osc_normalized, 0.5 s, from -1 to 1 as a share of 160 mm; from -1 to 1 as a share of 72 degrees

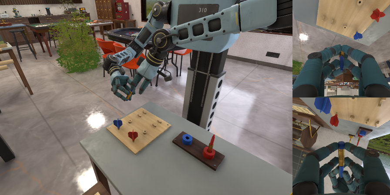R 488 -61 145, 25 90 -36, -94 14 -30, 8, tips 19 -11 131, 19 12 130, -19 12 130, -19 -12 131. L 468 -17 188, 20 -43 -88, 91 42 0, 0, tips 19 7 130, 19 -6 131, -19 -10 131, -19 12 131. Base. Camera 828 403 487, -59 -61 -53, -71 70 -2

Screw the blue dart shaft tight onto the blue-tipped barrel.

[0.000, 0.000, 0.000, 0.000, 0.000, 0.000, 1.00, 0.000, 0.000, 0.000, 0.000, 0.000, 0.000, 0.000, 0.000, 0.000, 0.000, 0.000, 0.000, 0.107, -0.017, 0.031, 0.154, -0.320, -0.675, 1.00, 0.000, 0.000, 0.000, 0.000, 0.000, 0.000, 0.000, 0.000, 0.000, 0.000, 0.000, 0.000, 0.000, 0.000, 0.000]
